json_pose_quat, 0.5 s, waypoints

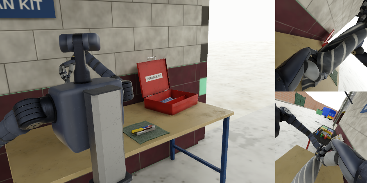R 507 -113 443, -28 30 -91, 5 95 30, 0, tips 15 41 125, 22 48 125, 8 49 127, -13 47 121, -28 49 109. L 497 -68 223, -63 -77 -12, -78 63 1, 48, tips 15 -15 124, 21 -78 126, 4 -78 125, -13 -79 121, -28 -81 109. Base. Camera -832 430 697, 74 -62 -25, -65 -76 -4
{"right": {"position": [0.507, -0.113, 0.443], "rotation": [0.144, -0.004, -0.978, -0.152], "gripper": 0.000, "thumb": [0.015, 0.041, 0.125], "index": [0.022, 0.048, 0.125], "middle": [0.008, 0.049, 0.127], "ring": [-0.013, 0.047, 0.121], "little": [-0.028, 0.049, 0.109]}, "left": {"position": [0.497, -0.068, 0.223], "rotation": [0.598, 0.324, -0.676, 0.282], "gripper": 0.048, "thumb": [0.015, -0.015, 0.124], "index": [0.021, -0.078, 0.126], "middle": [0.004, -0.078, 0.125], "ring": [-0.013, -0.079, 0.121], "little": [-0.028, -0.081, 0.109]}, "base": [0.000, 0.000, 0.000]}

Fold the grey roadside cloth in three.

{"right": {"position": [0.507, -0.114, 0.443], "rotation": [0.144, -0.003, -0.978, -0.152], "thumb": [0.019, 0.073, 0.108], "index": [0.019, 0.031, 0.117], "middle": [0.005, 0.039, 0.121]}, "left": {"position": [0.498, -0.068, 0.239], "rotation": [0.599, 0.324, -0.676, 0.283], "ring": [-0.013, -0.078, 0.121]}}
